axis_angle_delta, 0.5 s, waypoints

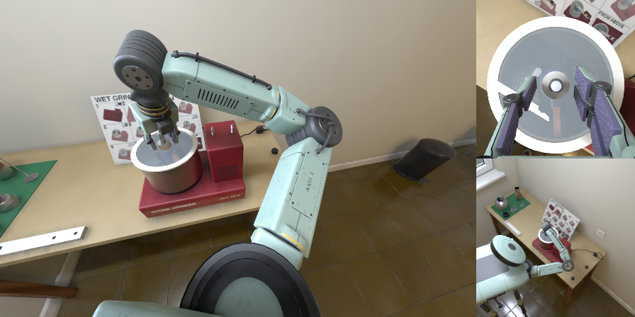R 563 282 1039, 26 32 -91, 79 -62 0, 50. Base. Head 8 47. Camera 235 11 1346, 68 9 -73, 14 -99 0

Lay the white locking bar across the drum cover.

position: -1.9 0.7 6.2; rotation: 0.25 0.96 -0.07 0.3; gripper: 5.8
base: -0.1 0.0 0.0
head: 1.0 -0.6
